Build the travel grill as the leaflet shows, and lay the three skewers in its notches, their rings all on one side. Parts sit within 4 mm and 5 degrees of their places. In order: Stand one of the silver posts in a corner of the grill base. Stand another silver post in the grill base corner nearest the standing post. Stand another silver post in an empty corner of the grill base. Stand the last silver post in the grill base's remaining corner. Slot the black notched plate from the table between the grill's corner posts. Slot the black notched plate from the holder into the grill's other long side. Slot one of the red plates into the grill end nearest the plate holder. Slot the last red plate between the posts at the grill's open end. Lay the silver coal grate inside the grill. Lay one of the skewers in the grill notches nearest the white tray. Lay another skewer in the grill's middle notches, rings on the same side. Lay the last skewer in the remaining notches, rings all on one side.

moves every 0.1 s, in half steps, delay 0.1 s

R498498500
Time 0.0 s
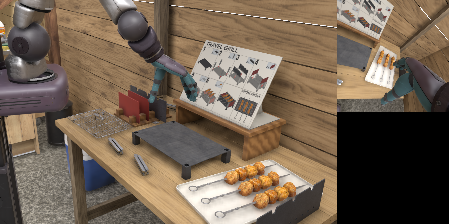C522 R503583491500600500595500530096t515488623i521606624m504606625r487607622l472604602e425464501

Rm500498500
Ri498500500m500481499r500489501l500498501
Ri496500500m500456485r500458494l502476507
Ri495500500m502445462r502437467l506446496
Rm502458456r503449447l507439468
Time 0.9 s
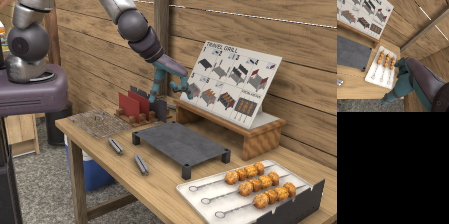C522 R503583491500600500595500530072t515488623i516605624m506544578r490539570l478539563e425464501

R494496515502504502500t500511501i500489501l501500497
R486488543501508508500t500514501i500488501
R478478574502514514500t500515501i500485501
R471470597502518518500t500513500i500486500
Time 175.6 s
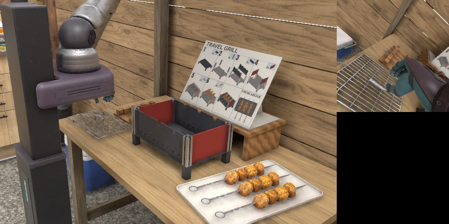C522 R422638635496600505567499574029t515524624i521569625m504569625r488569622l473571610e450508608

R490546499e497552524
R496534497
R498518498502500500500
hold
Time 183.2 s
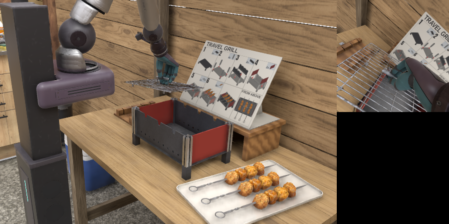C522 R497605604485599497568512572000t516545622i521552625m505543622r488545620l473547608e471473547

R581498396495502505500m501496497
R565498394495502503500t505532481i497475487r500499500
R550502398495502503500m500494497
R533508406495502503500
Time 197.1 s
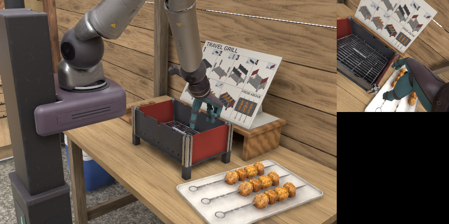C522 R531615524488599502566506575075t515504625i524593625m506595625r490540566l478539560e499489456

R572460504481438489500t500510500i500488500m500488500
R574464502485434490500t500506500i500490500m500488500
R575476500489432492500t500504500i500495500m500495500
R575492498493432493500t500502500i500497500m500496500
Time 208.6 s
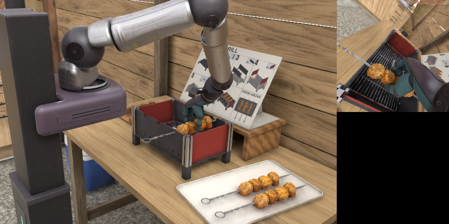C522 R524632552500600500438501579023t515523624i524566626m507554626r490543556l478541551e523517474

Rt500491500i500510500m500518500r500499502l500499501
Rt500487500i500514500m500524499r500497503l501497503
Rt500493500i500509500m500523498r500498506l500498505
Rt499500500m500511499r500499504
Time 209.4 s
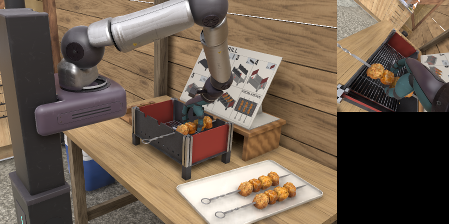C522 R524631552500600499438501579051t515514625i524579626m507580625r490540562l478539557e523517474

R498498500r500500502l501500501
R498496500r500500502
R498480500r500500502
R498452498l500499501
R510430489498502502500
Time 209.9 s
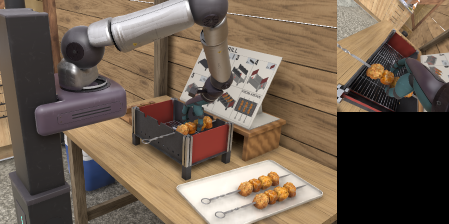C522 R524631552500600499438501578050t515514625i524579626m507580625r490540565l479540559e523517474

R532420472495504503500
R559432452493508505500
R582456432491512505500
R598478420491514505500
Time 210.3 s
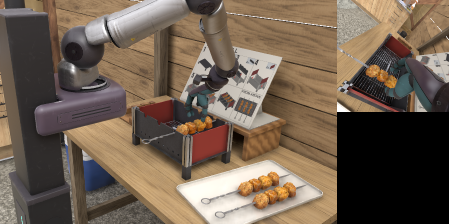C522 R528619548499600498440501580050t515514625i524579626m507580625r490540566l478539559e519509470

R604492415491514505500
R607498412496514501500
R605498411498512500500
R605500409501512496500
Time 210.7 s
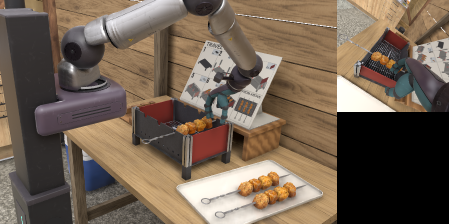C522 R547617533496600494447503585050t515514625i524579626m507580625r490540566l478539560e518512464

R603506409503510494500
R601522413505508493500
R594544420505506493500
R580570430505504493500
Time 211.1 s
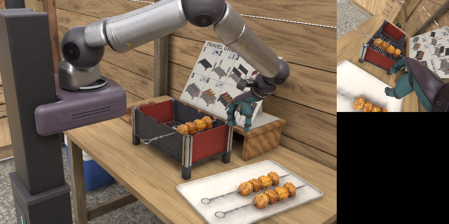C522 R565619518498600496452503588050t515514625i524579626m507580625r490540566l478539560e520520459

R564590444505502497500
R548598456504500499500
R537596467504500501500
R525586477
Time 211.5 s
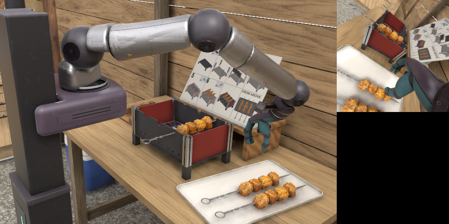C522 R575631510500600499453501588050t515514625i524579626m507580625r490540566l478539560e523532459

R512576485
R505562495
R500548498
R498532500
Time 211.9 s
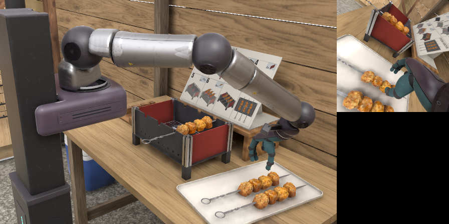C522 R578646507499600500453500588050t515514625i524579626m507580625r490540566l478539560e525546461

R496518499
hold
hold
hold
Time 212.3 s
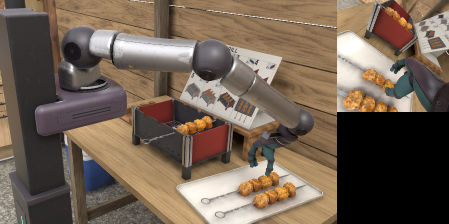C522 R578649506500600500453500588050t515514625i524579626m507580625r490540566l478539560e526548462

R494524499
R490550497
R488568496
R490566499502498498500
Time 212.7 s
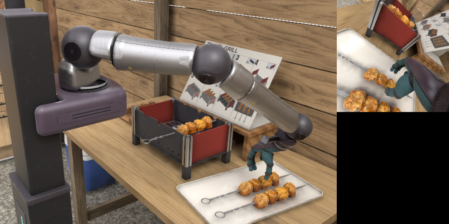C522 R578655506499600500453500588050t515514625i524579626m507580625r490540566l478539560e526553463

R494556499
R496542499
R498524500
R498510500
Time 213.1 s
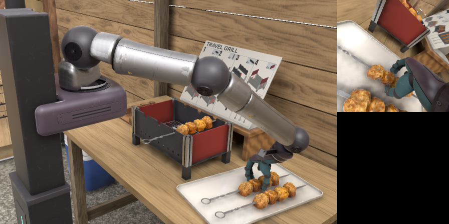C522 R577663506500600501452499588050t515514625i524579626m507580625r490540566l478539560e525559464

hold
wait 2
Rt500505500i500495500m499495500
hold
Rt500505500i500494500m500495500
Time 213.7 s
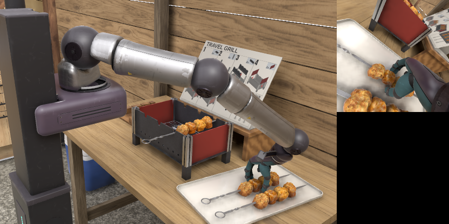C522 R577664506500600501452500588046t515516625i524577626m506577625r490540566l478539560e525560465

Rt500504500i500494500m500495500
Rt500504500i500494500m500495500
Rt500504500i500494500m500495500
Rt500504500i500494500m500495500
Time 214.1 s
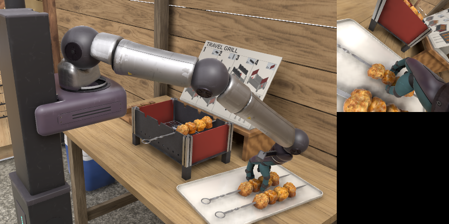C522 R577664506500600501452500588034t515521625i524570626m506571625r490540566l478539560e525560465

Rt500500499i500494500m500495500
Ri500499499m500495500
Rt500499500m500495500
Rm500495500
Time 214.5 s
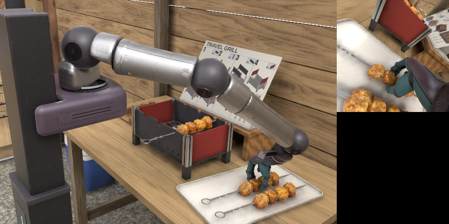C522 R577664506500600501452499588030t515520624i524567626m506565625r490540566l478539560e525560465

Rm500495500
Ri500501500m500495500
Rm500495500
Rm500495500
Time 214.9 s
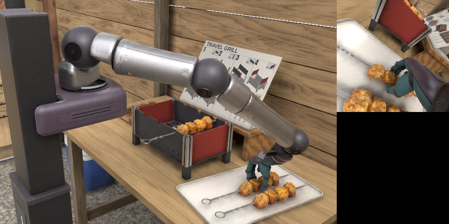C522 R577664506500600501452500588028t515520625i524568625m506559625r490540566l478539560e525560465

Rt500506499i500499500m500499499
Rt500509498i499497499m500499498r500500498l501501498
Rt500508499i499498500r500500497
Rt500507499i500497500m500497499l501500497
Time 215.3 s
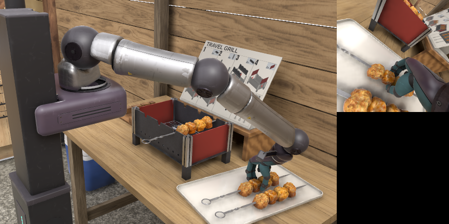C522 R577664506500600501452500588025t515523624i524568625m506558625r490540565l479539559e525560465

Rt501507499i500496500r500500497l500500498
Rt501508499i500495499m500496499r500500497l500500498
Rr500500497l500500498
Rt501509498m500495498r500500497l501501498
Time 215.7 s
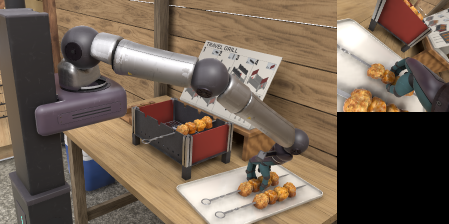C522 R577664506500600501452499588024t515524624i524567626m506558625r490540562l479540556e525560465

Rt501510498i499495499l501501498
R498494500r500501497l500501498
R496466501498502500500l500500498
R496432501t501510498i500494499l500500498
R489396509t501511498r499501499l500501498
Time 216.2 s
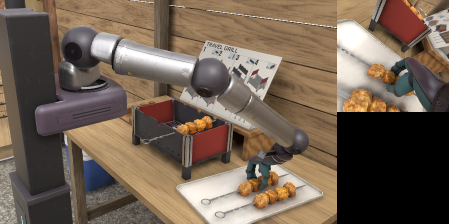C522 R577663506500600500452500588023t515524624i524567625m507557625r491541558l479541553e525559464

R480378515t501512497i499493498m499495498
R468380526500498500500r499501499
R459392533r500501499
R454406540500496500500r500502499
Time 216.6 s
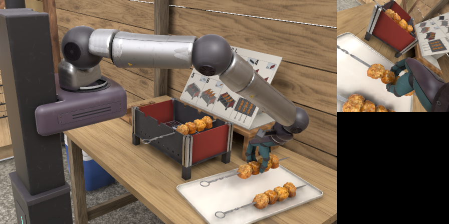C522 R574643509500600500453500588022t515525624i523567625m506556625r490542556l478542551e524538459

R449412546e483422490
R440412554500496502500
R429410565500494502500
R417414574500494500500
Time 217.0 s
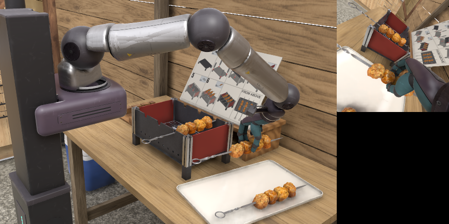C522 R566629517500600500451501587022t515525624i523567625m506556625r490543556l478542551e521524458

R410424581500494500500
R404438586500494500500
R401454590500492500500
R397470593500492500500
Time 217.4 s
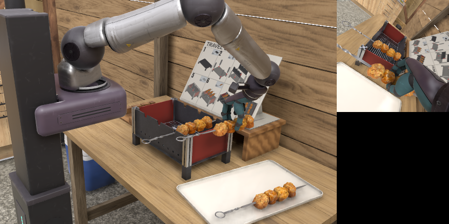C522 R554618528500600499448501586022t515525624i523567625m506556625r490543556l478542551e518514460

R397484593502492500500
R394494595502492502500
R394500595
R394500595500494500500
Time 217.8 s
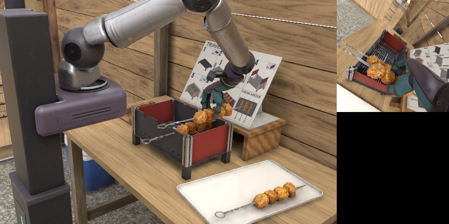C522 R535615546500600499444500583022t515525624i523567625m506556625r490543556l478542551e517507469

R397500591500494500500
R404498586500492500500
R413498577
R429508563502494500500
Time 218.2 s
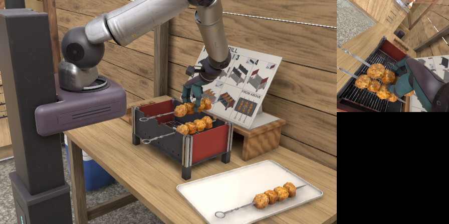C522 R519615561500600499441501581022t515525624i523567625m506556625r490543556l478542551e518505480

R445518547
R466532528
R482536514
R491534505
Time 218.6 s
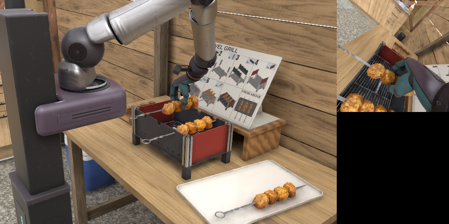C522 R511619569500600499439500579022t515525624i523567625m506556625r490543556l478542551e520508486

R496524501
hold
R498504498
R500500498
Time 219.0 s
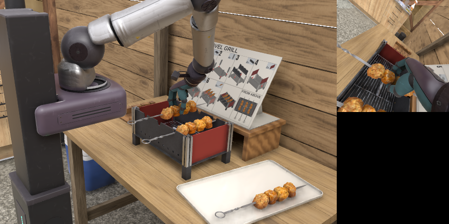C522 R510623570500600500439500579022t515525624i523567625m506556625r490543556l478542551e521510487

hold
hold
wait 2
Rt500511498m500496499
R499498496
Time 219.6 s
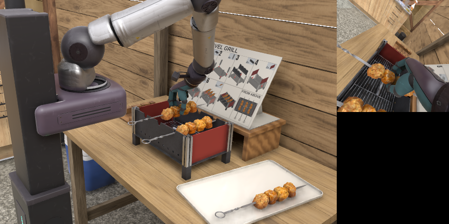C522 R510623569500600500439500579022t515525624i523567625m506556625r490543556l478542551e521510487

hold
hold
hold
hold
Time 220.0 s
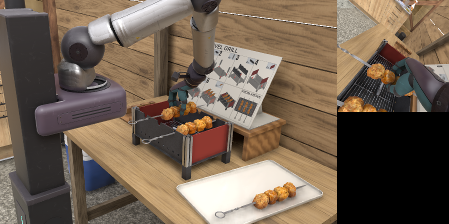C522 R510623569500600500439500579022t515525624i523567625m506557626r490543556l478542551e521510487

R498496498500500498500
hold
R499496496501500496500
R497496495501500494500
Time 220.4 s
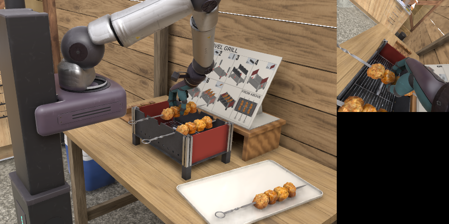C522 R510623569501600500439501579022t515525624i523567625m506557626r490543556l478542551e521510487

R497496495
R497496495501500496500
hold
hold
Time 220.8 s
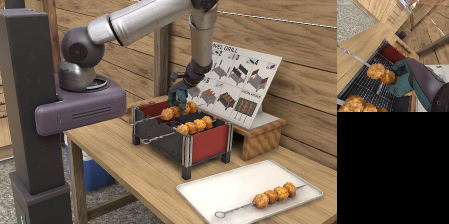C522 R510623569503600500439502579022t515525624i523567625m506557626r490543556l478542551e520508487

hold
R500506500502502500500
R500514502
R500522502
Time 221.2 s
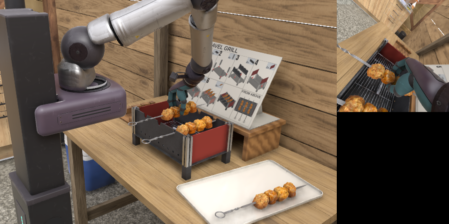C522 R510624569503600501440501580022t515525624i523567625m506557626r490543556l478542551e521509486

R500524502
R498526500
R498526500
R498522500
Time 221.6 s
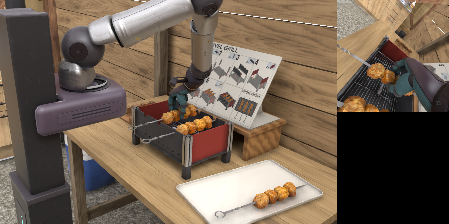C522 R510629569503600501440501580022t515525624i523567625m506557626r490543556l478542551e522513487

R500518500
R498512498
hold
hold
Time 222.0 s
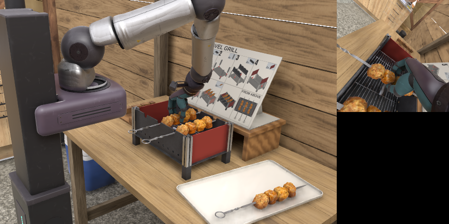C522 R510631569503600501440501580022t515525624i523567625m506557626r490543556l478542551e523515488

hold
Rt501509498i500495499m500497498
Rt500503500i500498500m500499500
Rt500499500i500501500m500501500
Rt500497500i500503500m500503500
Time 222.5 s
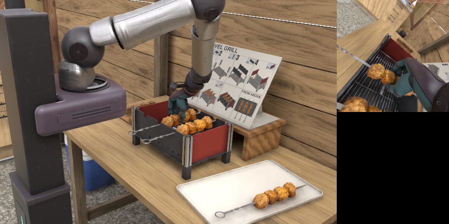C522 R510631569503600501440501580023t515524624i524567626m507557626r490543556l478542551e523515488

Rt500495500i500505500m500505500
Rt501486500i500515500m500519499r500498503l500499504
Rt501490500i500510500m499522499r500496505l500499503
Rt500496499i500505499m500517499r500499505l501498506
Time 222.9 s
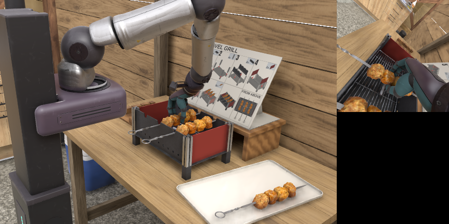C522 R510631569503600501440501580044t515515625i524578626m507569625r490542557l478541552e523515488

Rt500501500m500506500r500499503l500500503
Rt500502500i500499500r500500502l500500503
Rr500500502l500500502
Rm500499500r500500502
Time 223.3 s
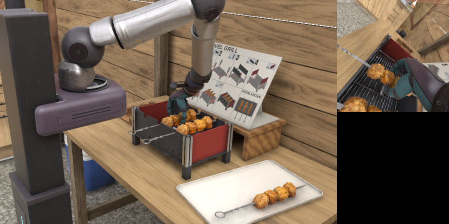C522 R510631569503600501440501580051t515514624i524579625m506580625r490540562l478540557e523515488

R500498500r500500502
Rr500500502l500500501
R498492500r500500502
R498466498r500500502
R501438496500504500500l501499501
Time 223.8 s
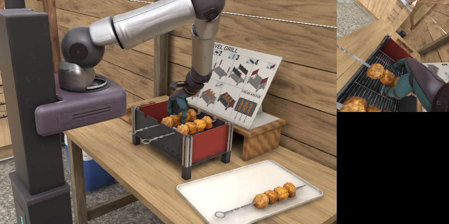C522 R510630569503600501440501580050t515514624i524579625m506579625r490540565l478540559e523514488

R512422484500516500500
R522422471500532500500
R538444457500550500500
R547468448500562500500
